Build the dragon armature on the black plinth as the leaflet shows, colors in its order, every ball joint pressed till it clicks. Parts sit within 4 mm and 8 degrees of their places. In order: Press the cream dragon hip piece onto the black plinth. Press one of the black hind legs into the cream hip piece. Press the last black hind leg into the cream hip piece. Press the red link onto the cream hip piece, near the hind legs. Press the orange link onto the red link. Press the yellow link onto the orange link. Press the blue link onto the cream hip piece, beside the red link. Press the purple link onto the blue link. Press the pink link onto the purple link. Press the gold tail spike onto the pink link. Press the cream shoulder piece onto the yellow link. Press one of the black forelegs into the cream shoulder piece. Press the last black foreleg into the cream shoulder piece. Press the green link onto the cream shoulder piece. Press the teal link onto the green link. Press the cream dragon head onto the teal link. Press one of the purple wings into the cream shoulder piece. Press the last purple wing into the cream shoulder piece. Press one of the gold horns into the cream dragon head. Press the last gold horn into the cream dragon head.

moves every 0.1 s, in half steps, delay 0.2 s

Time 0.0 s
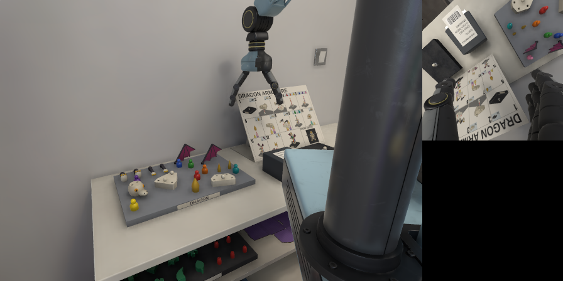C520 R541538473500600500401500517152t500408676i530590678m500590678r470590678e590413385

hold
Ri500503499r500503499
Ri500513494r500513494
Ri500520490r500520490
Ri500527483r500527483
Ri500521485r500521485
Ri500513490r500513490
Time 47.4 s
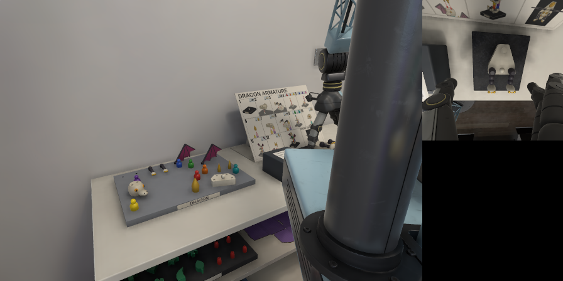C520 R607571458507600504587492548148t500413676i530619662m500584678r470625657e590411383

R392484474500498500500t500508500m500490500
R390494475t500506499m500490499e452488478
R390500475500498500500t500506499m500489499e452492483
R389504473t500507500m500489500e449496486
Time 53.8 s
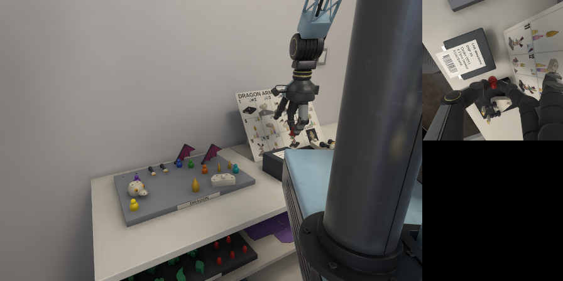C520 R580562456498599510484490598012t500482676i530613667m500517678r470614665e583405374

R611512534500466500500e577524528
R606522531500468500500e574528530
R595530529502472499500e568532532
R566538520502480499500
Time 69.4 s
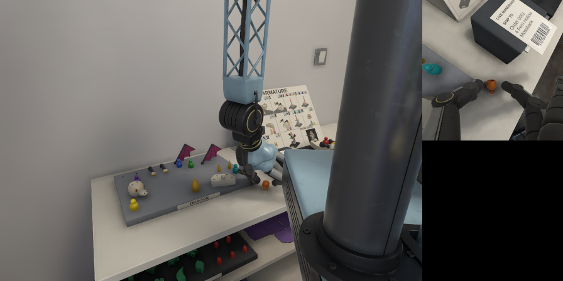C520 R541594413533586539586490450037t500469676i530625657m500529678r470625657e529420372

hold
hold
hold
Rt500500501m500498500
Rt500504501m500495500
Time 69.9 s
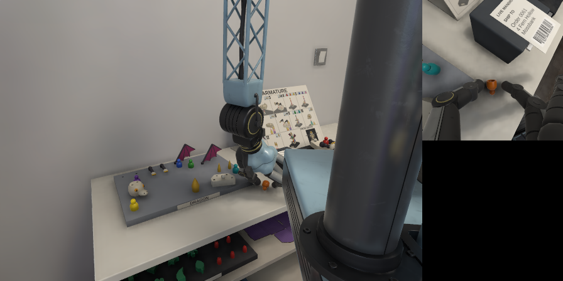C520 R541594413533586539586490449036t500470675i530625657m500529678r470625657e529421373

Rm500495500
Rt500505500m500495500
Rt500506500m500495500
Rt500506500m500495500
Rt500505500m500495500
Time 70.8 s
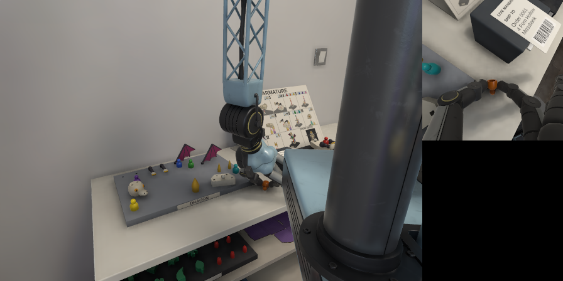C520 R540594413533586539586490450018t500478676i530625657m500519679r470625657e529421373

Rt500510496i500493506m500481492r500493506
Rt500510496i500492506r500493506
Rt500511496i500492506m500482493r500492506
Ri500492506r500492506
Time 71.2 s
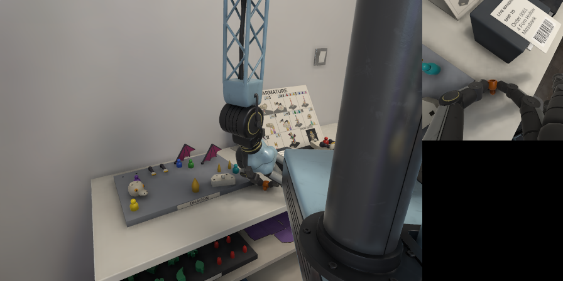C520 R540595413533586539586490449015t500480676i530619662m500518678r470619662e528421373

Ri500492505r500492506
Ri500492505r500492505
Ri500492505
R502498499i500492505
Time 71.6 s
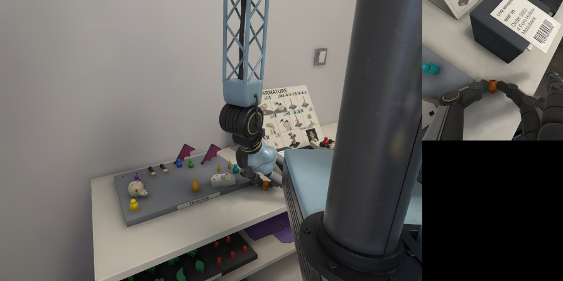C520 R540595413533586539586490449014t500480676i530608669m500518678r470610669e528421373

R502494499i500492504r500495503
R502488499t500509496m500485494r500494503
R500482500t500506498i500496502m500490497r500494503
R500480500t500504498i500497501m500492497
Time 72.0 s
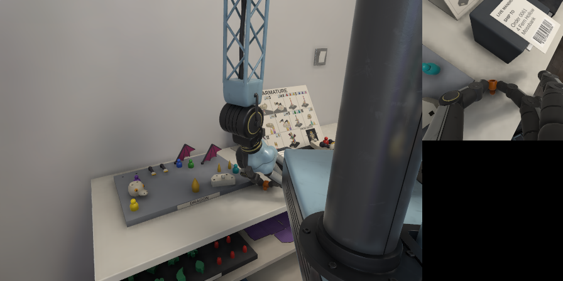C520 R541594413533586539586490450014t500480676i530599675m500518678r470603673e529420372

R500480500i500499500r500497501
R500480500t500505499
R500480500i500502499r500499500
R502486499
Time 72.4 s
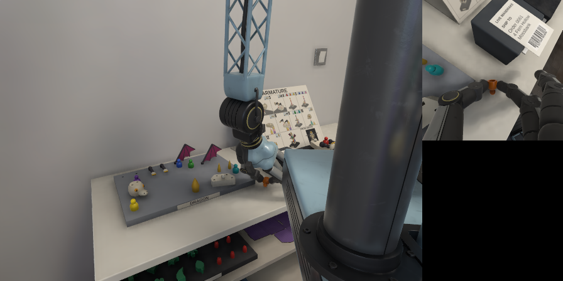C520 R541590413533586539586490450015t500479675i530595676m500518678r470597675e532416369

R502492499
R500496500
hold
R501498502
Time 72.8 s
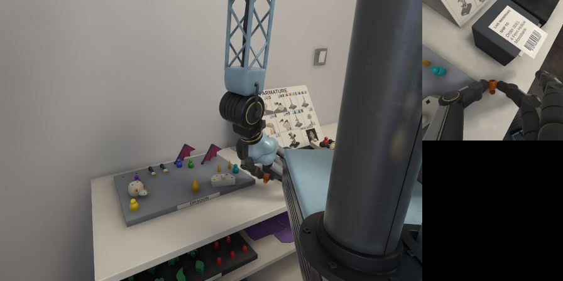C520 R541588413533586539586490450015t500479676i530597675m500518678r470597675e533415368

hold
hold
hold
R490486489496500501500
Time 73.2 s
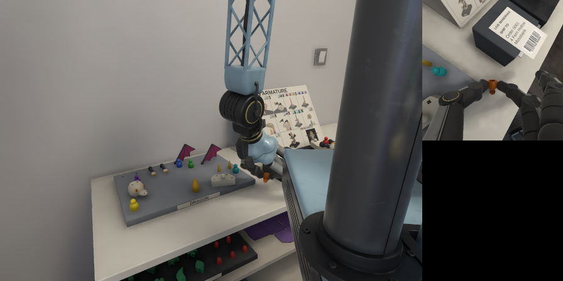C520 R541587413533586539586490450015t500479676i530597675m500518678r470597675e534415368

R480474477491502505500
R464468468482504508500t500506498m500491497
R453474463475504513500m500490497
R445480464469504515500t500508497i500499500m500488496r500499501
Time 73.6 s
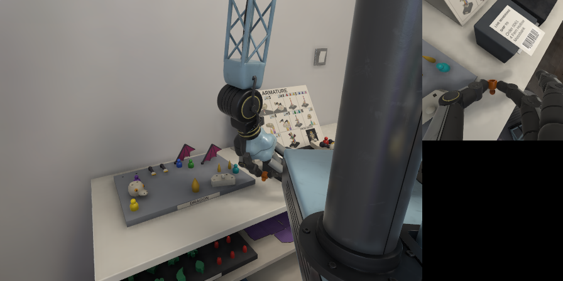C520 R537583409531589533585489449015t500479676i530597675m500518678r470597675e539411365

R443484465468504517500t500509496i500499501m500486495
R442488471466504518500t500510496i500499501m500485494r500498501e562496532
R443492475466502518500t500511496i500499501m500483493e557506542
R444494479466502518500m500482493e559514554
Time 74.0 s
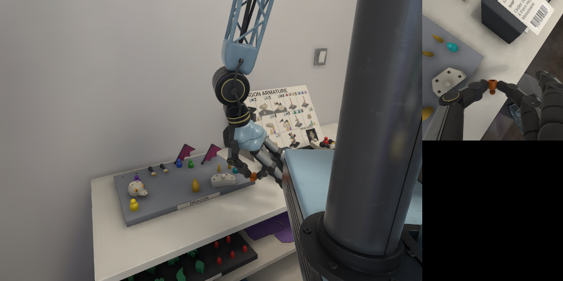C520 R526580401523596513585487449014t500480676i530596676m500518678r470596676e550407368

R443496482465504521500i500499500e563524565
R440498485465504521500
R439500487463504521500
R439500489463504521500
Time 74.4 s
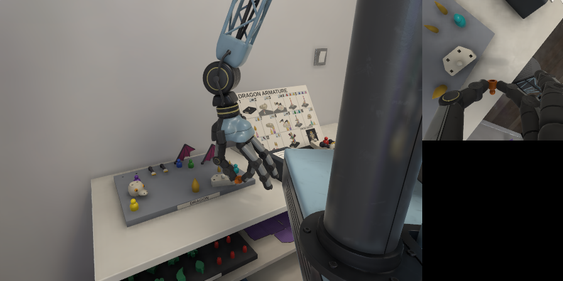C520 R514579397511599490586485451014t500480676i530595676m500517678r470595676e561411379

R440502491463504521500
R439502494465504521500e563574590
R439504496467504520500e569588595
R442506499467504522500e571600596
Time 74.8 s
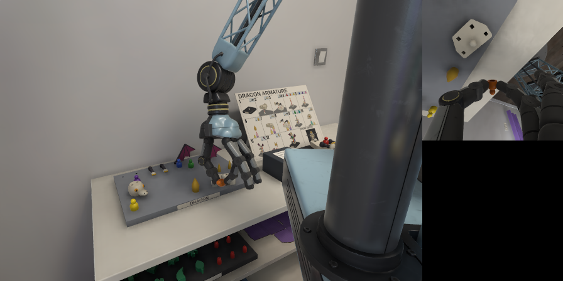C520 R501579394499594467586484452014t500480676i530595676m500517678r470595676e571423395

R443508501469502521500e568610593
R442508503469502521500e560618587
R441508506470504519500e553624579
R441510506470504519500e544626572
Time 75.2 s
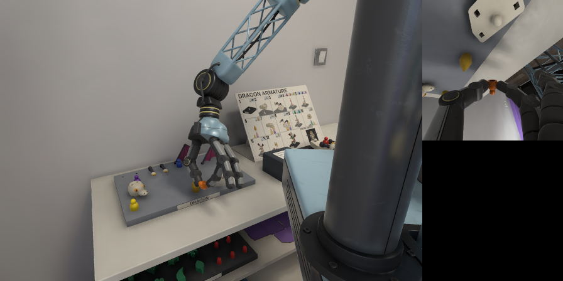C520 R490579393487584448588485454014t500480676i530595676m500517678r470595676e583443413

R441514506472504518500e532630563
R439518508474504517500e523632555
R443522511476502517500e514630546
R453526510482502515500t500509497m500485494r500499500e512618536
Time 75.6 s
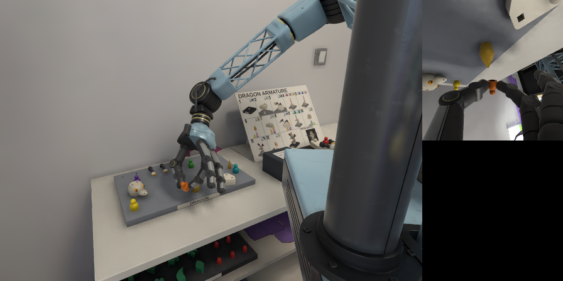C520 R477581394477571433588486455014t500480676i530595676m500517678r470595676e588468426

R467526507489502510500t500510496m500483493e513598525
R484516503t500511496
Rt500508497i500499500m500488495
Rt500505498m500492497
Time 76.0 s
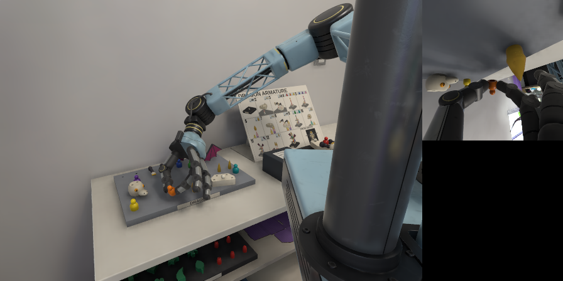C520 R470586396472562427589488456014t500480676i530595676m500517678r470594676e590487431

Ri500501500r500502499
Ri500503499r500503499
hold
hold
R500498500498500501500
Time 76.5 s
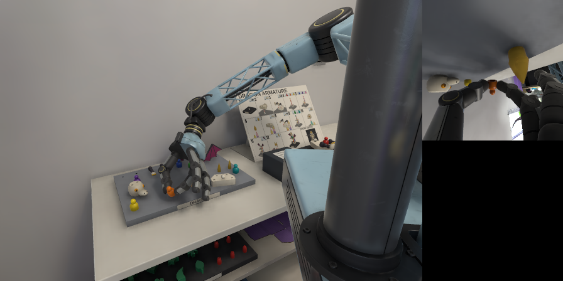C520 R470586396471563427589489455015t500480676i530596676m500518678r470597675e590487431

hold
hold
hold
hold
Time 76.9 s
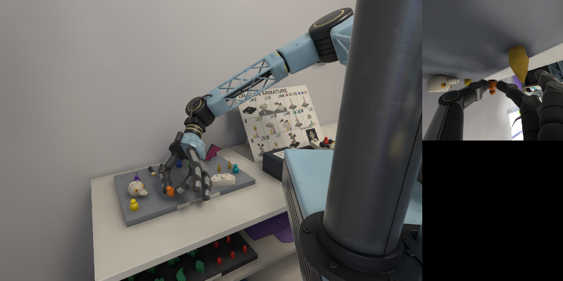C520 R470585396471562427589488455015t500480676i530596675m500518678r470597675e590488432

R502510499e505516502
R503520501498500501500e508534506
R501522502e513540506
R501516502e510534505
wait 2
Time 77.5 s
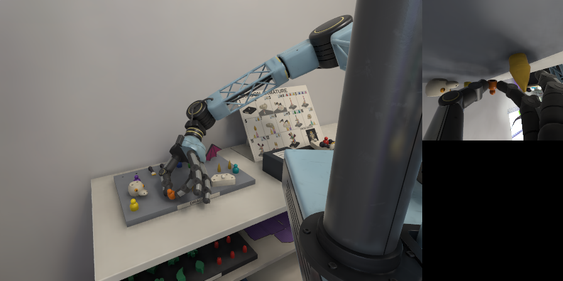C520 R470589396471561426589488455015t500480676i530596675m500518678r470597675e592494433

R500500500
hold
hold
R500502500e503510501
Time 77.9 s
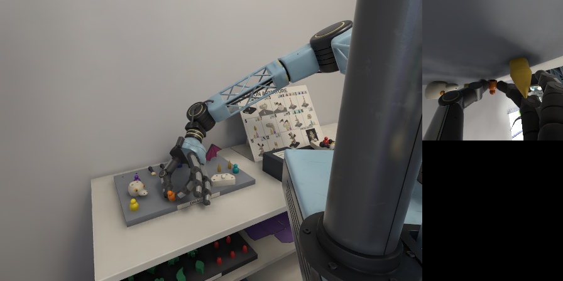C520 R470590396471561426589488455015t500480676i530596675m500518678r470597675e592495433

R500504500e507518502
R500506500e511526502
Rt500504499i500501500m500493498r500501500e513526502
Rt500501499m500498499r500501500
